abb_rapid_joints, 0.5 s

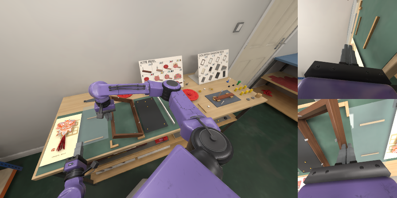R joints 83 37 100 96 -56 -114 120, 517 -104 128, 1 6 -100, 40 91 6, 6. L joints 77 48 58 124 -65 78 6, 503 86 78, 92 -39 -5, -5 2 -100, 1. Torso joints 707. Base. Head -43 45. Camera 108 -40 625, 52 -49 -70, -68 -73 1
T_ROB_R: MoveAbsJ [83.5,37.0,100.0,96.5,-55.6,-113.6,120.0], vmax, fine, tool0;
T_ROB_R: g_MoveTo 5.6;
T_ROB_L: MoveAbsJ [77.4,48.1,57.8,124.3,-65.0,77.6,6.3], vmax, fine, tool0;
T_ROB_L: g_MoveTo 1.2;
Set_torso [707.4];
Set_base [0.0,0.0,0.0];
Set_head [-43.0,45.1];

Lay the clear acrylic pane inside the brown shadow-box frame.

T_ROB_R: MoveAbsJ [82.9,36.7,99.6,98.1,-56.4,-114.3,121.9], vmax, fine, tool0;
T_ROB_R: g_MoveTo 5.0;
T_ROB_L: MoveAbsJ [77.7,49.7,57.3,124.5,-65.8,76.3,8.0], vmax, fine, tool0;
T_ROB_L: g_MoveTo 0.0;
Set_base [0.3,0.0,-0.2];
Set_head [-43.0,45.0];
